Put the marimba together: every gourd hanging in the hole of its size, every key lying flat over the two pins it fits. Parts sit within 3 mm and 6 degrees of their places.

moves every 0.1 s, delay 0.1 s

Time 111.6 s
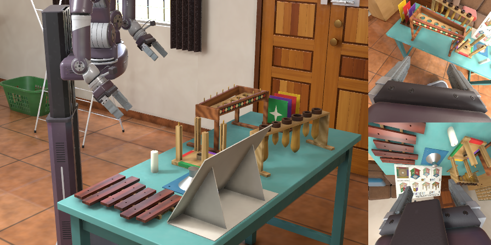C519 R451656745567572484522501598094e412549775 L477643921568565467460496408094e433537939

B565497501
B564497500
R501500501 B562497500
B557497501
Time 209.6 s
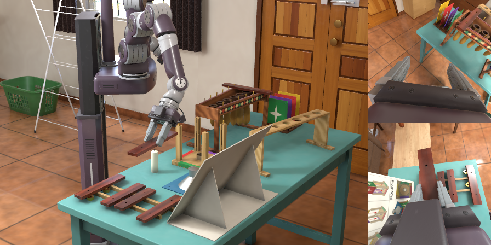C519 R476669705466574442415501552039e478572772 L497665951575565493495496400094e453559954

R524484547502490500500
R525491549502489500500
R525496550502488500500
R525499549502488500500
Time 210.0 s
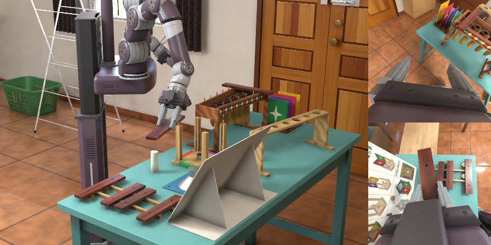C519 R487663725475575439407500537039e480560787 L498665951575565493495496400094e453559954

R525500549502489499500
R524500549502489499500
R525500550502488500500
R525501550502488500500
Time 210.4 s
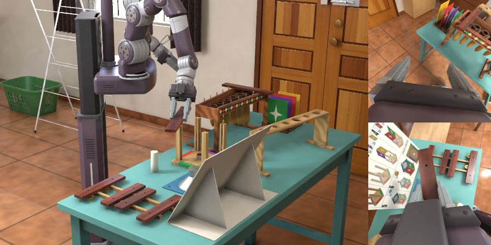C519 R498662747487576437402500521039e484556800 L498665951575565493495496400094e453559954

R525501549502488500500
R525500549502488500500
R526500549501488500500
R526500549501488500500
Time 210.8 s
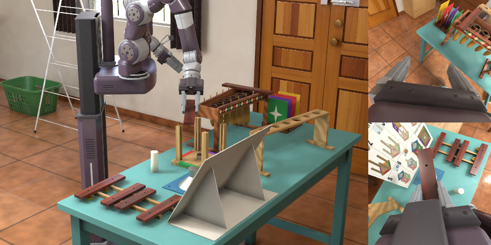C519 R510663769498577436400500503039e487554813 L498665951575565493495496400094e453559954

R526501549501488500500
R525501549501488500500
R526500550501488500500
R526500549501488500500
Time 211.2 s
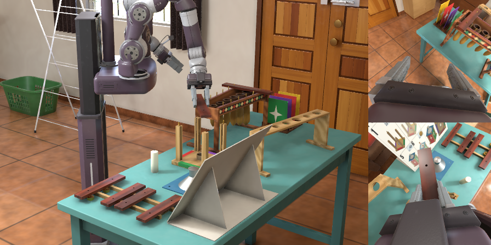C519 R521663790509577437401500485039e491554826 L498665951575565493495496400094e453559954

R526501550501488500500
R526500549500488500500
R526500549500488500500
R526500550500488500500
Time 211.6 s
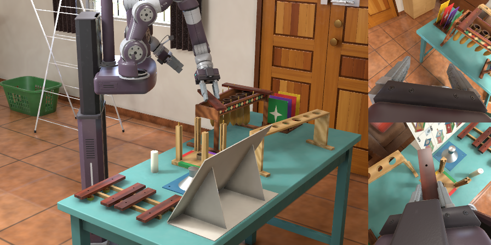C519 R532663812520577439405499468039e494555839 L498665951575565493495496400094e453559954

R526500551500488499500
R526500550500488499500
R526501550500488500500
R526500550500488500500
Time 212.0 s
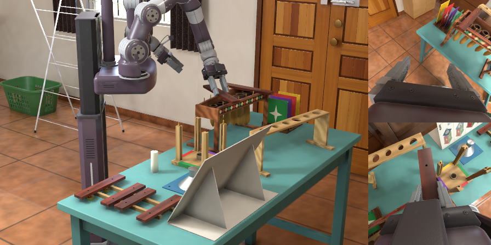C519 R544663834530576443412499452039e495558851 L498665952575565493495496400094e453559954

R526500550500488499500
R525500550499487499500
R525500550499487499500
R526500551500488498500
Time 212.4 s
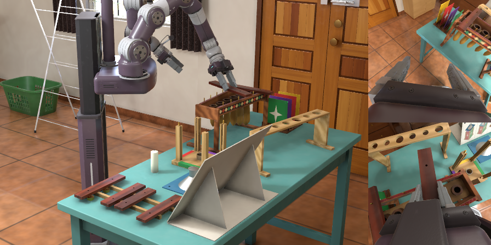C519 R555663856540575448422498437039e497564862 L498665952575565493495496400094e453559954

R526500551500488498500
R525502549499488498500
R524504546499488498500
R517510534500491499500
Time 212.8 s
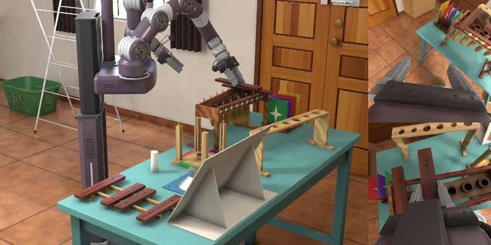C519 R566664878550574454434498425039e499572872 L498665952575565493495496400094e453559954

R510513520501494499500
R504508509
R500502503
hold
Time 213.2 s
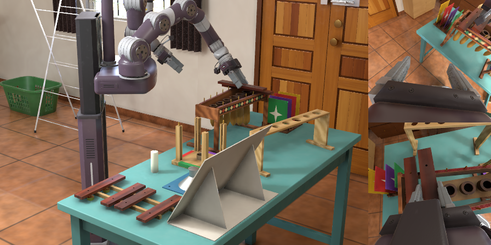C519 R570668886554573458439499420039e501579876 L498665952575565493495496400094e453559954

hold
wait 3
R499499498
R498499497
hold
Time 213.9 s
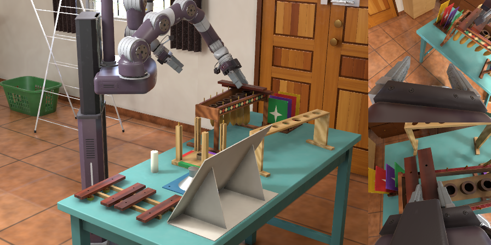C519 R570668887554573458439500420039e501580876 L498665952575565493494496400094e453559954

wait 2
R498499499
R497501499500500501500
R496502499
R497502499
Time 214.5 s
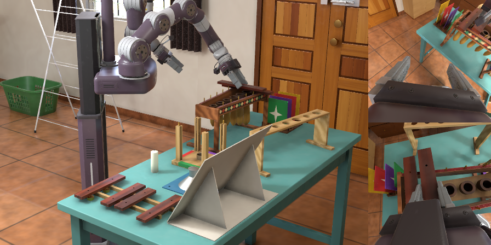C519 R570669886554574458439499420039e501579876 L498665952575565493494496400094e453559954

R498502499
R499503499
R499504499
R499505499
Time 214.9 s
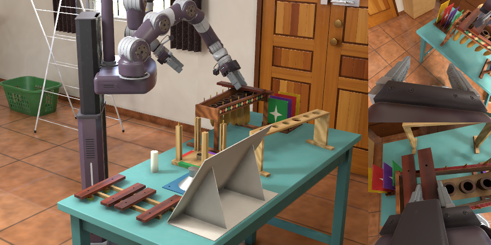C519 R569670886553574458439499420039e501580877 L498665952575565493494496400094e453559954

R499505499500499500500
R499504499
R499504499
R499504499
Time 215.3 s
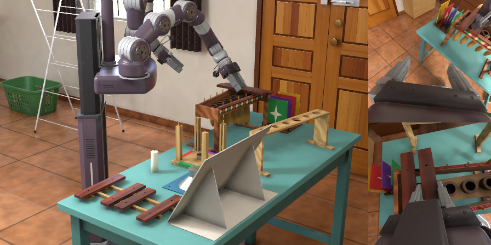C519 R569673886553574459440499420039e502582877 L498665952575565493494496400094e453559954

R499504499
R499504499
R499503499
hold
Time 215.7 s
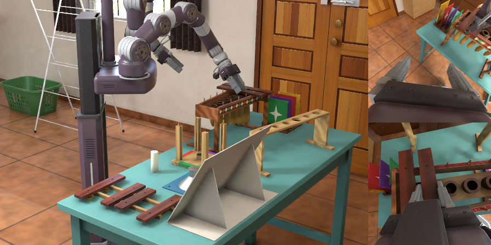C519 R569675886554574459440499420039e502584878 L498665952575565493494496400094e453559954

R499499499500500500500
hold
hold
hold
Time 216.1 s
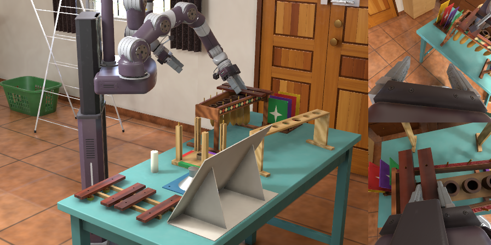C519 R569675887554573459440499420039e502584878 L498665952575565493494496400094e453559954

hold
hold
R499499498500500500510
R499499498500500500506
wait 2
R499497499
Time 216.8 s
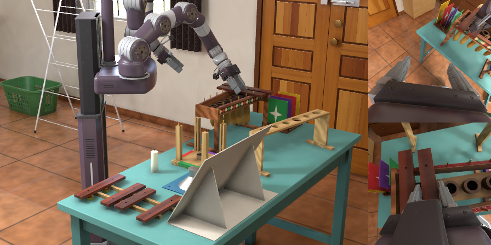C519 R569675886554573459440499420045e502584878 L498665952575565493494496400094e453559954

R499487499
R498477498
R496471491500502500500
R492472481500505501500
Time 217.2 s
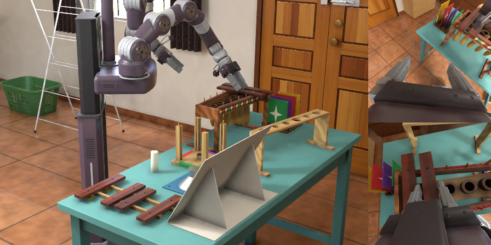C519 R569670886554573459440499420045e501580876 L498665952575565493494496400094e453559954

R486479466501508501500
R481487453501510501500
R478493446500512501500
R477497445500512501500
